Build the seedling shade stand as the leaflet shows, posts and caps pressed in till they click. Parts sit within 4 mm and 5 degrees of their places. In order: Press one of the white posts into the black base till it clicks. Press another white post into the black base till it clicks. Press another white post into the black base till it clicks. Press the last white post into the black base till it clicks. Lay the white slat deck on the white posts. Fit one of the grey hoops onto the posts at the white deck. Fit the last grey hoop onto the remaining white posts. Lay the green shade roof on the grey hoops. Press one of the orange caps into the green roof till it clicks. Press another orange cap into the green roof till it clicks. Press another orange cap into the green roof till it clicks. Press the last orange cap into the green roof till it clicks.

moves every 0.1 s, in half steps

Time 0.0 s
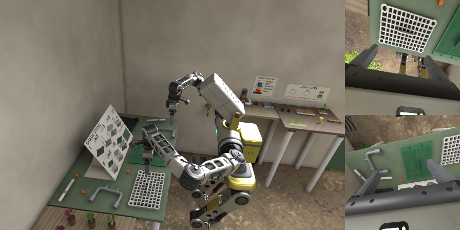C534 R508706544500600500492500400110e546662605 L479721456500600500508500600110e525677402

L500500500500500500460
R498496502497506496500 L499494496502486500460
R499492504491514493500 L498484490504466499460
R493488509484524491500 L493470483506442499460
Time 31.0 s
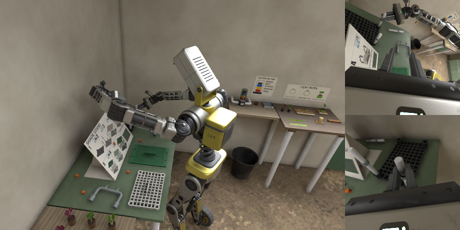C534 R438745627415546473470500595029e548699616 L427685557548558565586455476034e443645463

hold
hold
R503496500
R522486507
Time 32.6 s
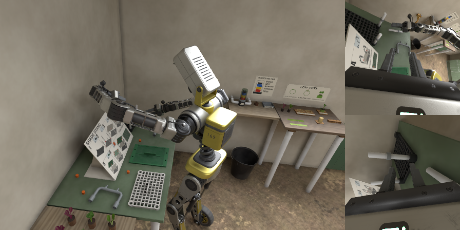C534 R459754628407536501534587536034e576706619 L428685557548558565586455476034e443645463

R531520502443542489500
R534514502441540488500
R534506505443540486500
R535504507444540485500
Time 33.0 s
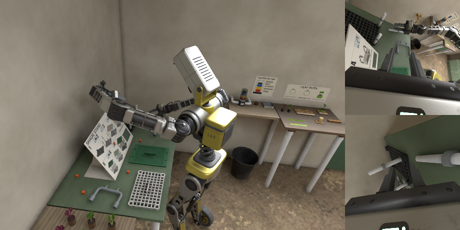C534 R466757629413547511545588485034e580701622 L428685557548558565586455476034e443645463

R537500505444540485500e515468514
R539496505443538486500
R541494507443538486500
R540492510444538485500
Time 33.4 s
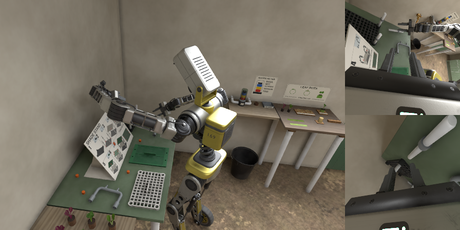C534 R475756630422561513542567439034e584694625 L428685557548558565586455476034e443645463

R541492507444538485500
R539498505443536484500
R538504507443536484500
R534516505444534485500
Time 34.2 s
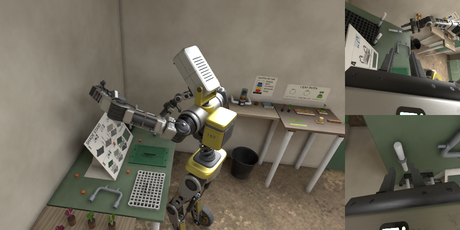C534 R487762632440579493512501401034e586687627 L428685557548558565586455476034e443645463

hold
R500500500500500500500
hold
R498500501
hold
R500512500
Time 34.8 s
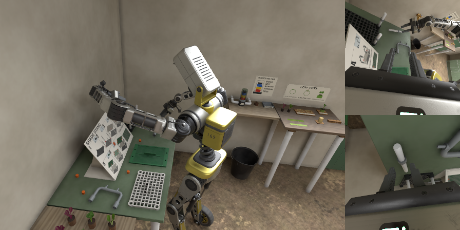C534 R487762632440580493512500401034e585688626 L428685557548558565586455476034e443645463

R500532500
R500544500
R500542500
R500528500
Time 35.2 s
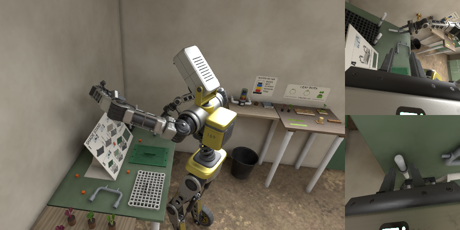C534 R487770632440580493512500401034e583691626 L428685557548558565586455476034e443645463

hold
hold
R500500500500500500466
hold
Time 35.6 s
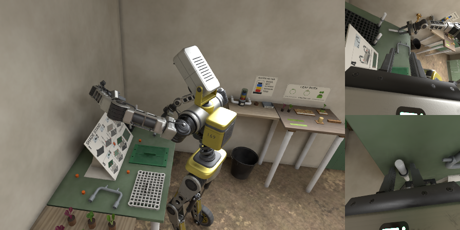C534 R487771632440579493512500401029e583692625 L428685557548558565586455476034e443645463

hold
hold
hold
hold
R504476502502498496500
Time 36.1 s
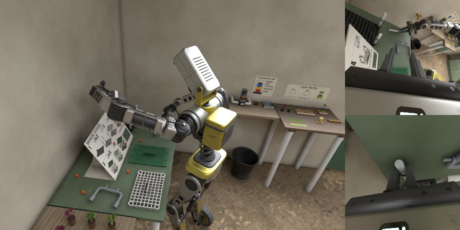C534 R487771632440580493512500401014e583692625 L428685557548558565586455476034e443645463

R511452506506496492500e509464511
R528436520514490482500
R549436532519484473500
R568444544522482467500
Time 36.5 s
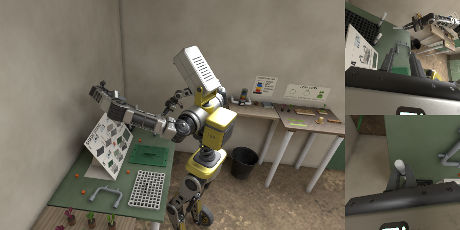C534 R495758637453588497521509403014e586683627 L428685557548558565586455476034e443645463

R577456552523480466500
R583466555523482466500
R584470557522482467500
R582474561522484467500
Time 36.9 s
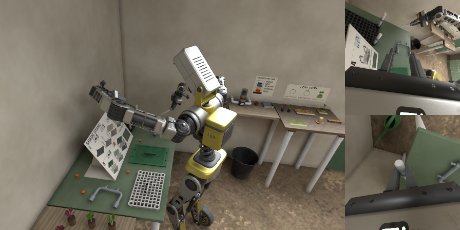C534 R513750649475597508538517409014e593677627 L428685557548558565586455476034e443645463

R580476560522484467500
R576478559521486466500e510482499
R573476559521488466500e506482500
R567474558521488466500e503486500
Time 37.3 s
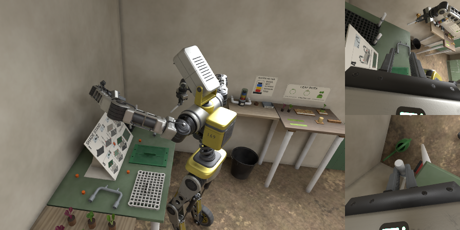C534 R529745661498597522551520417014e596673627 L428685557548558565586455476034e443645463

R563472557519488464500e498488501
R559470558518490466500e496490501
R556468558518490466500
R553466557518490466500
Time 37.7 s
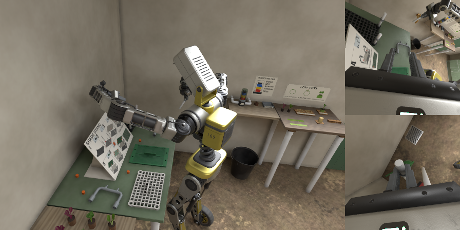C534 R542739674520591536563516424014e596671627 L428685557548558565586455476034e443645463

R549466556518492466500
R546466555518492466500
R545466554517492464500
R543470552517492464500
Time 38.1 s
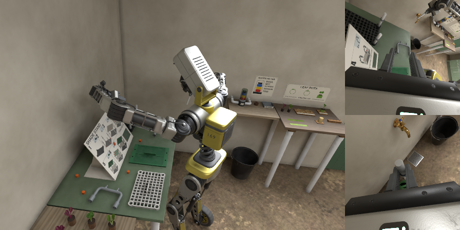C534 R552731686540578548570508429014e593671628 L428685557548558565586455476034e443645463

R539478548518494466500
R529488536515494471500
R518498521508496479500
R509500511505498490500
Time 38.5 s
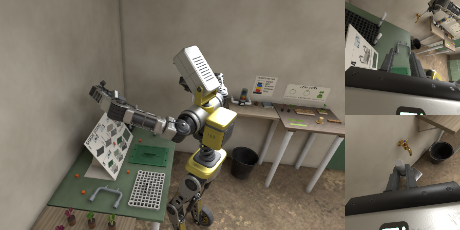C534 R557729692551565556574500432014e589671628 L428685557548558565586455476034e443645463

hold
hold
R500500497500500500500
hold
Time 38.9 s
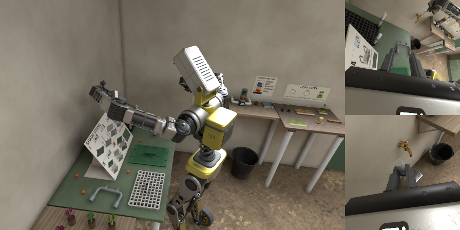C534 R557729692551564557574501432014e589671628 L428685557548558565586455476034e443645463

R500500500
hold
B492500492
B479500479
R507500499 L506496500 B464501465
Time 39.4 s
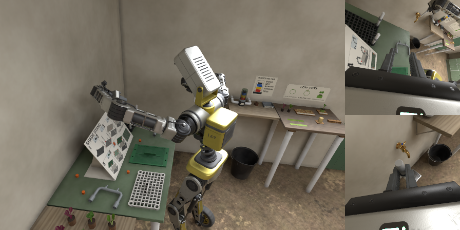C534 R564729691553564555572500430014e595672625 L431686559550558564585455474034e445645464

L508494500 B453502453
R506498497 B444503444
B440503440
R501498498 L501500498 B440503440
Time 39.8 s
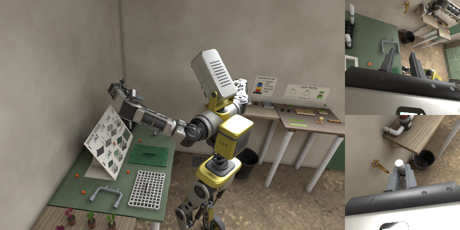C534 R612729672561564546560501420014e632671603 L460685563560558555580455461034e458645468

B444503444
B452503452
B463502463
B477501477
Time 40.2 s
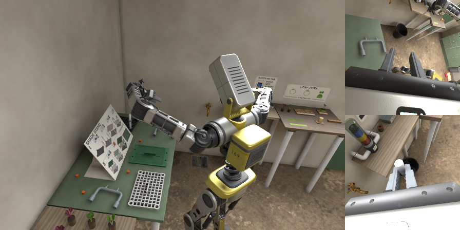C534 R653729648567565537548501412014e662671577 L486685562567558546574455449034e470645469

R495502504 L495502501 B493500490
R493502505 B507500493
B518500487
B528499476
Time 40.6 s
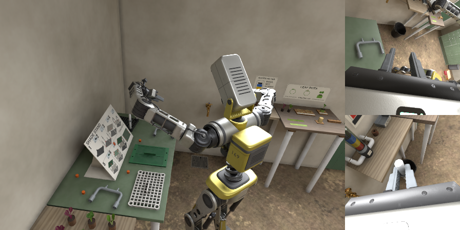C534 R657729647568564535545501411014e665672575 L488685566568558544572455447034e469645473

R504502500 B537498467
B546498458
R502502501 L501502503 B554498452
L501502503 B560497446
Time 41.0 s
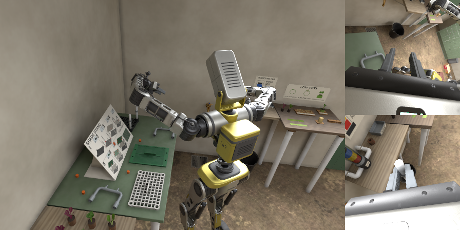C534 R669729654572564526534501406014e668672582 L491685594573558535565455439034e461645504

B564497443
B567496440
B568496440
B566496440
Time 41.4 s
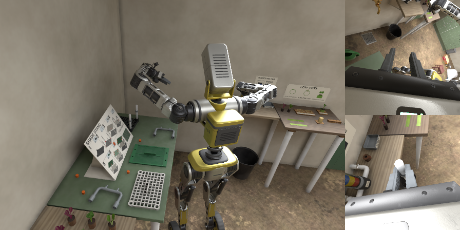C534 R687729662575564513517501401014e673672591 L501685635578558522553455428034e456645551

B563497443
B558497447
B552498454
B545498460
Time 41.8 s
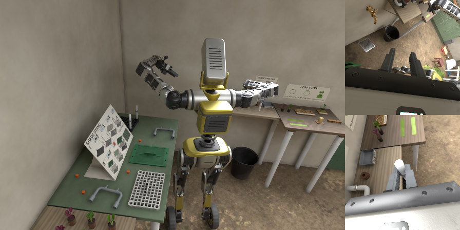C534 R704729666576565501501501400014e679672599 L517686669581558509541455421034e459645594

B536499468
B525499477
R498498498 L498498496 B514500487
R498496500 B505500497
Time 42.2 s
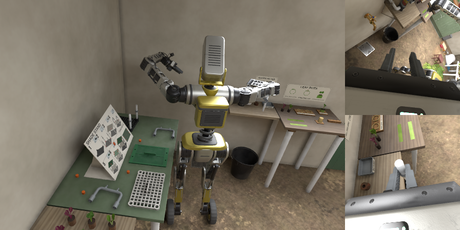C534 R712729668576565495494501400014e682672602 L526686684581558503535455418034e462645613

B500500504
R498498500 B499500510
B500500516
B501500522
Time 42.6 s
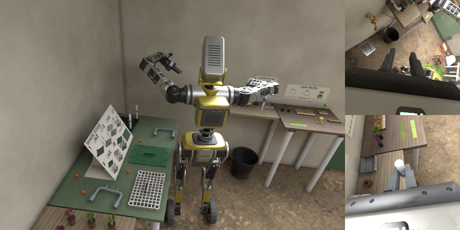C534 R709729672576565498496501400014e681672606 L522685683581558505538455419034e460645610

R498500502 L496500500 B501500527
B501500532
B501500538
B501500543
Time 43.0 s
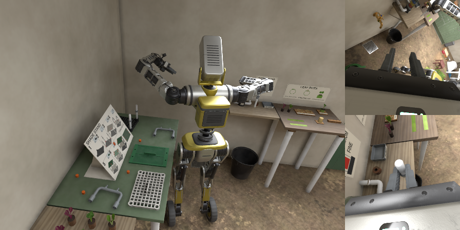C534 R697729685576565505506501400014e675672617 L509685679580558513545455423034e455645600

B501500548
R498500500 B501500553
B501500558
R498500502 L498500500 B501500562
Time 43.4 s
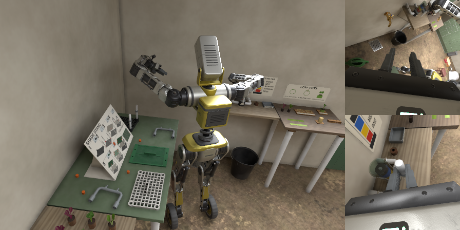C534 R673729705575565517521501402014e663672634 L490685669577558525557455431034e448645583

B501500565
B501500569
B501500573
B502500576
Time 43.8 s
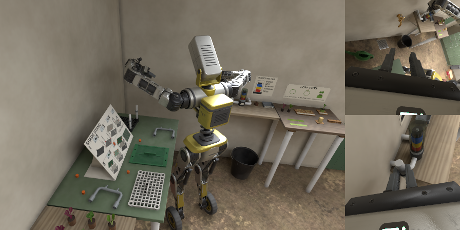C534 R639729725570565531541501409014e643672653 L466685652570558541570455444034e444645559

B502500579
R500500500500498500500 B501500581
B501501583
R500498500 B502501584
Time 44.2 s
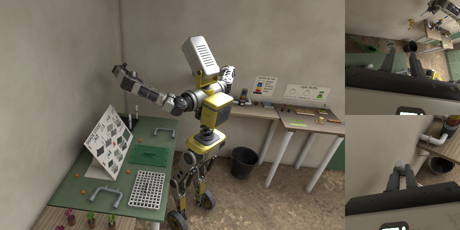C534 R595729738560565547562500421014e616672670 L445685626559558556581455462034e444645531

B502500586
B501500587
L501500499 B501500587
R500498497 B501500587
